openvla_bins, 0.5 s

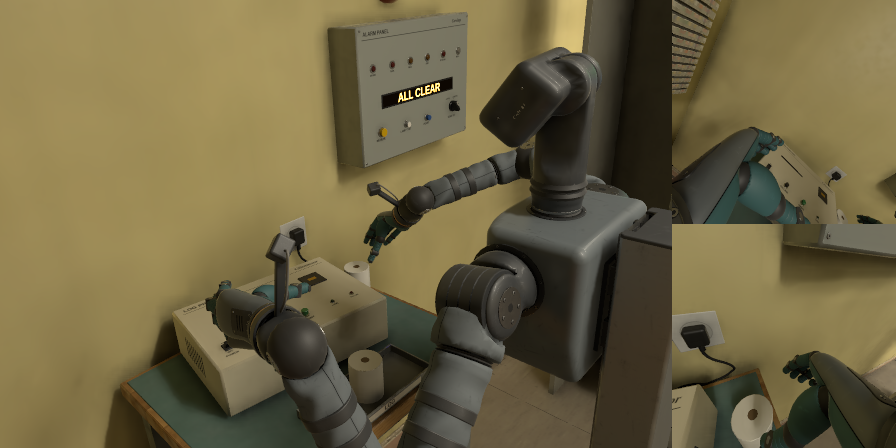R 86 62 1341, -44 83 35, 0 -39 92, 86, tips 15 -3 124, 21 98 125, 4 97 125, -12 98 122, -27 94 107. L -103 93 764, 21 -12 97, 98 -4 -21, 96, tips 15 12 123, 21 -106 124, 4 -106 125, -13 -107 122, -28 -104 102. Camera 696, -8 -92 -39

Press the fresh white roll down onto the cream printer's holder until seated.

128 136 114 128 128 128 229 128 128 128 128 128 128 128 128 128 128 128 128 128 128 128 128 128 128 128 128 128 255 128 128 128 128 128 128 128 128 128 128 128 128 128 128 128
